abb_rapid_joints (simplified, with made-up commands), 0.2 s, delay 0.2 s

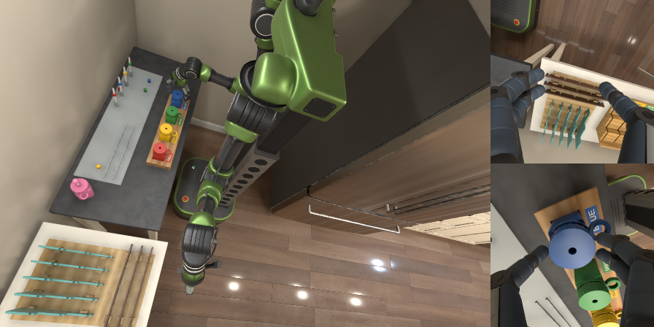R joints -4 -25 123 -12 -63 -159, 356 -219 958, -5 1 -100, -97 25 6, 60, tips 0 -39 145, 12 38 146, -12 38 146. L joints 81 5 129 -14 -96 -165, 116 631 1151, 0 0 -100, -22 97 0, 70, tips 0 44 146, 12 -43 147, -12 -43 147. Torso joints 788. Base. Camera 213 655 2012, -24 -46 -85, -94 -13 33
T_ROB_R: MoveAbsJ [-4.2,-25.0,123.0,-12.5,-63.2,-158.9], v10, fine, tool0;
T_ROB_R: g_MoveTo 60.4;
T_ROB_R: Set_thumb [0.0,-39.3,145.0];
T_ROB_R: Set_index [11.5,38.0,146.2];
T_ROB_R: Set_middle [-11.5,38.3,146.3];
T_ROB_L: MoveAbsJ [81.3,5.5,129.2,-13.8,-96.3,-164.8], v10, fine, tool0;
T_ROB_L: g_MoveTo 69.7;
T_ROB_L: Set_thumb [0.0,43.9,145.7];
T_ROB_L: Set_index [11.5,-42.9,146.6];
T_ROB_L: Set_middle [-11.5,-42.9,146.6];
Set_torso [788.5];
Set_base [0.0,0.0,0.0];

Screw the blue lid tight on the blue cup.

T_ROB_R: MoveAbsJ [-3.9,-25.1,123.1,-12.0,-62.9,-159.6], v10, fine, tool0;
T_ROB_R: g_MoveTo 51.8;
T_ROB_R: Set_thumb [0.0,-34.3,145.0];
T_ROB_R: Set_index [11.5,33.0,146.2];
T_ROB_R: Set_middle [-11.5,33.3,146.3];
T_ROB_L: g_MoveTo 70.1;
T_ROB_L: Set_thumb [0.0,44.1,145.9];
T_ROB_L: Set_index [11.5,-43.3,146.6];
T_ROB_L: Set_middle [-11.5,-43.3,146.6];
Set_base [-0.1,0.1,0.0];
